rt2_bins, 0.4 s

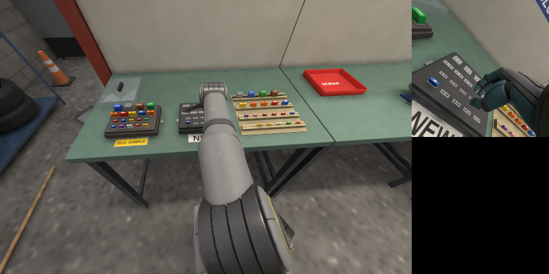R 474 111 85, 11 -1 -99, 99 -5 11, 14, tips 13 26 104, 20 53 105, 6 53 105. Base. Camera 14 153 505, 62 -5 -78, -8 -100 0

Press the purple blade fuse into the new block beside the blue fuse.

0 142 51 127 129 128 133 208 128 128 128 128 128 128 128 128 128 128 128 128
